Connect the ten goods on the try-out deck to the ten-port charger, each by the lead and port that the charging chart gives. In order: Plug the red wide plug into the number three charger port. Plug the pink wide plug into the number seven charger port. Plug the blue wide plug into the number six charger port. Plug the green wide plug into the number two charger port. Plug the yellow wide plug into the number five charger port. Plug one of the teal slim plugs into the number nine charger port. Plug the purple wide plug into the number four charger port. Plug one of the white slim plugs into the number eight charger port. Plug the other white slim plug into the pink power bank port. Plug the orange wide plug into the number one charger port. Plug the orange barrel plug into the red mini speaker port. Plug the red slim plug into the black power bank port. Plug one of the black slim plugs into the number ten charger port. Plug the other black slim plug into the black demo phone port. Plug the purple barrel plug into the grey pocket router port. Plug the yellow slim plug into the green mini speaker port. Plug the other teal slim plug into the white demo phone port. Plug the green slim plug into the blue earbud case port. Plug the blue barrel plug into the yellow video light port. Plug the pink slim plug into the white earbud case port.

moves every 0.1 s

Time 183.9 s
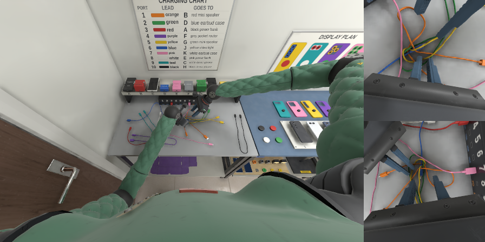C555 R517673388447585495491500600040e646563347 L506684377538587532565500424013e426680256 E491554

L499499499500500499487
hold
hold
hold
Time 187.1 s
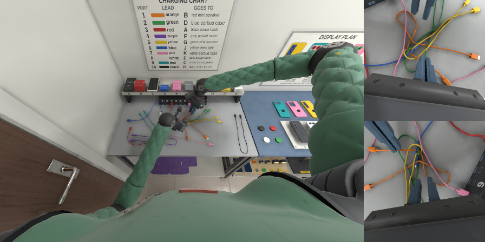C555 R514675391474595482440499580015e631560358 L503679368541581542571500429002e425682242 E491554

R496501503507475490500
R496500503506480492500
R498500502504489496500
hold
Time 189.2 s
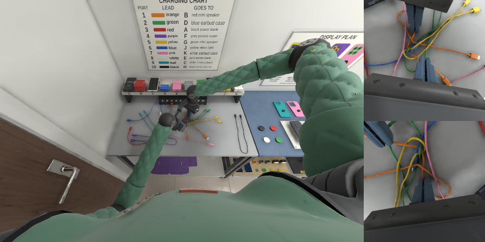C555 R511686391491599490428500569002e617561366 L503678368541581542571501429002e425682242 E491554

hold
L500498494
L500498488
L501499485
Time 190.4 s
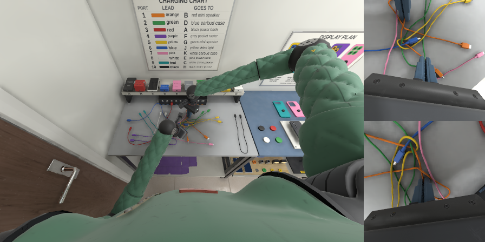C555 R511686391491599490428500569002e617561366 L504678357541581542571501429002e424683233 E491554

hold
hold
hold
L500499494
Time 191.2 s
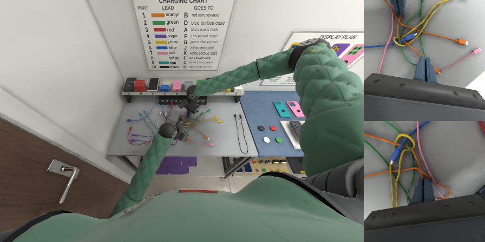C555 R511686391491599490428500569002e617561366 L505678352541581542571501430002e423683229 E491554

L502499487
L502500487e504501493
L501499489
L501498493
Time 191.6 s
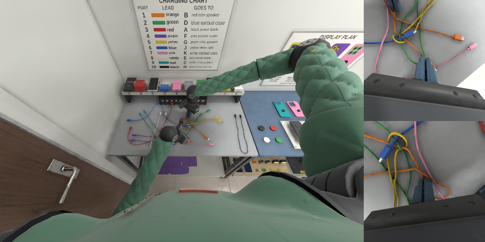C555 R511686391491599490428500569002e617561366 L506678348541581542571501430002e424684225 E491554

hold
hold
hold
hold
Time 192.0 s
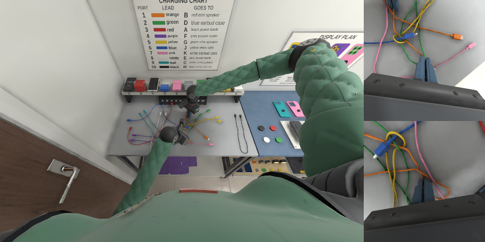C555 R511686391491599490428500569002e617561366 L506678347541581542571501429002e424684225 E491554

hold
hold
hold
hold
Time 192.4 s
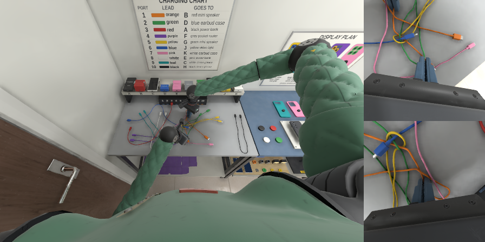C555 R511686391491599490428500569002e617561366 L506678347541581542571501429002e424684225 E491554

L499499499
hold
hold
hold
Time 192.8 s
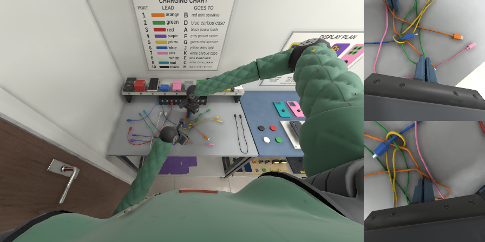C555 R511686391491599490428500569002e617561366 L506678347541581542571501429002e424684225 E491554

hold
hold
L501499494
L502499489
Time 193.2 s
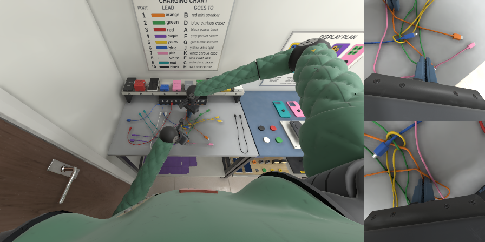C555 R511686391491599490428500569002e617561366 L506678346541581542571501429002e424684224 E491554

L502500487
L502500487
L503499486
L503499486
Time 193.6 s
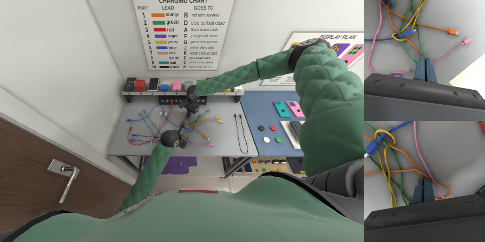C555 R511686391491599490428500569002e617561366 L508679341541581542571501429002e424684220 E491554

L503500487
L503500487
L502500488
L502500489
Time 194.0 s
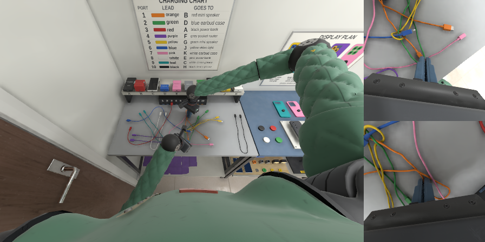C555 R511686391491599490428500569002e617561366 L509679336541581542571501430002e423683215 E491554

L501499492
hold
hold
hold
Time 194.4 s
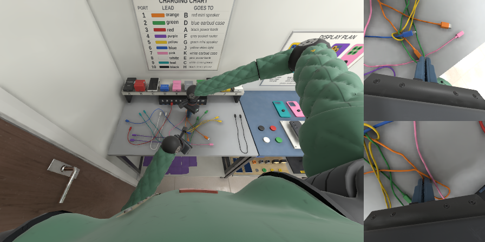C555 R511686391491599490428500569002e616561366 L510679335541581542571501429002e423683214 E491554

hold
hold
hold
hold
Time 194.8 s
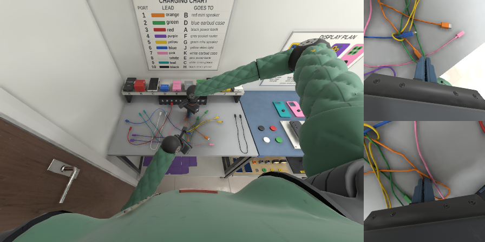C555 R511686391491599490428500569002e616561366 L510679335541581542571501429002e423683214 E491554

L501499494
L502499490
L503499488
L504499487
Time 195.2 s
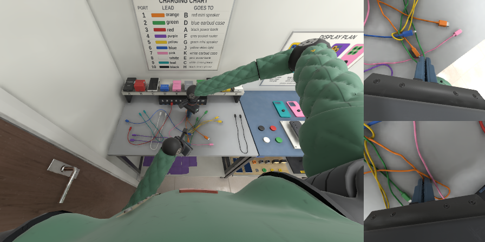C555 R511686391491599490428500569002e617561366 L510679332541581542571501430002e423683212 E491554

L504499487
L504499488
L503499488
L503499489
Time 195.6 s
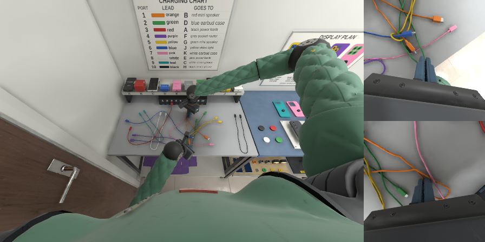C555 R511686391491599490428500569002e616561366 L512679327541581542571501430002e424683208 E491554

L502498492
hold
hold
hold
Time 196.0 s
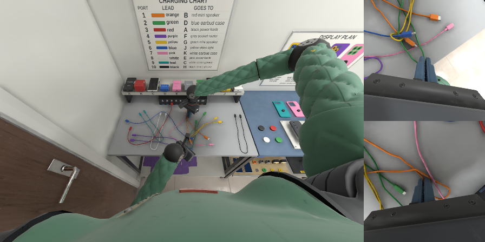C555 R511686391491599490428500569002e616561366 L513679326541581542571501429002e424683206 E491554

L499499499
hold
hold
L500499496
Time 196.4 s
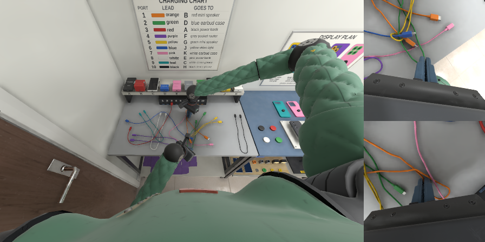C555 R511686391491599490428500569002e616561366 L513679325541581542571501429002e424683206 E491554

L501499493
L502499491e506500496
L502499491e506500496
L502499492e504500497
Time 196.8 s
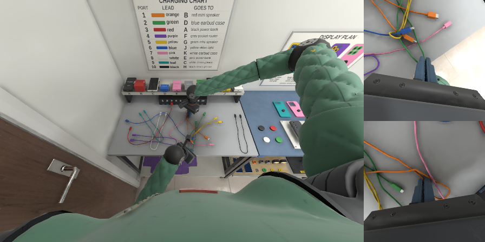C555 R511686391491599490428500569002e617561366 L514679323541581542571501429002e425682203 E491554

L502499492e502499499
L501498492
L501498492
hold
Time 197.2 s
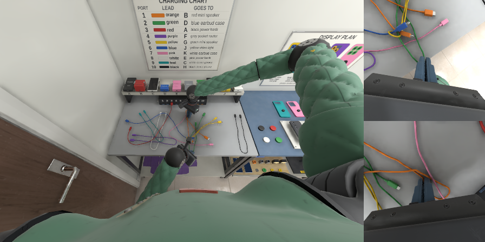C555 R511686391491599490428500569002e616561366 L515679320541581542571501429002e425682201 E491554

L500499497
hold
hold
hold
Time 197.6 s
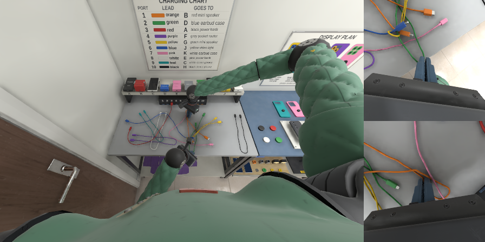C555 R511686391491599490428500569002e616561366 L515679320541581542571501429002e425682201 E491554

hold
hold
hold
hold
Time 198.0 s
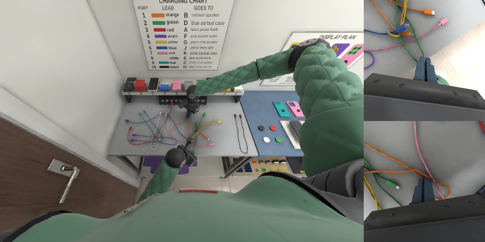C555 R511686391491599490428500569002e616561366 L515679320541581542571501429002e425682201 E491554

hold
hold
L501499495
L502499491
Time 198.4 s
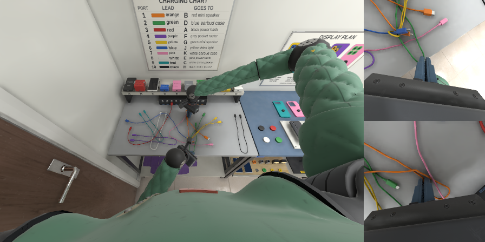C555 R511686391491599490428500569002e616561366 L515679319541581542571501429002e425682200 E491554

L502499489
L502499490
L501499493
hold
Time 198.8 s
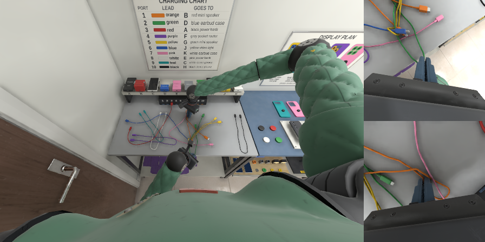C555 R511686391491599490428500569002e616561367 L516679316541581542571501429002e425681198 E491554

hold
hold
hold
hold
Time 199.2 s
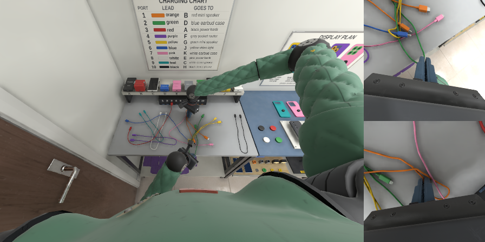C555 R511686391491599490428500569002e616561367 L516679316541581542571501429002e425681197 E491554

R501489499500499500500
R503479499501497500500
R505474499501496500500
R504474499501495499500e504485499
